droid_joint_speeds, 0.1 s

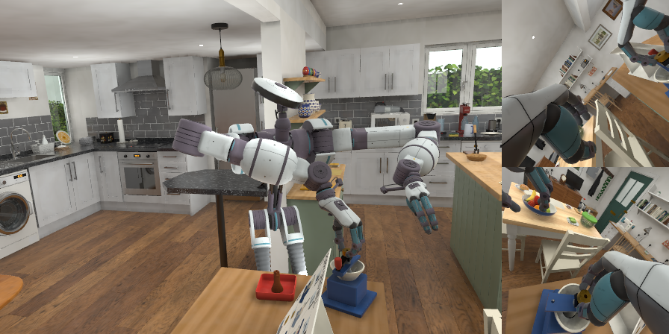R joints 130 30 -115 110 -118 54 -106, 720 24 181, 0 0 -100, 95 32 0, 23, tips 21 37 153, 34 80 154, 9 79 154. L joints 125 73 -113 123 17 -37 62, 744 298 230, 57 7 -82, -75 44 -49, 45, tips 22 -25 153, 34 -91 154, 9 -91 155. Torso joints 482. Base. Camera 1728 -460 691, -96 18 -20, 19 98 -5

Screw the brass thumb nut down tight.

[-0.06, -0.42, 0.11, -0.13, 0.11, 1.33, 1.77, 0.94, 0.000, 0.000, 0.000, 0.000, 0.000, 0.000, 0.000, 0.000, 0.000, 0.00, -0.01, 0.00, 0.00, 0.00, -0.01, 0.00, 0.62, 0.000, 0.000, 0.000, 0.000, 0.000, 0.000, 0.000, 0.000, 0.000, 0.000, 0.000, 0.000, 0.00]
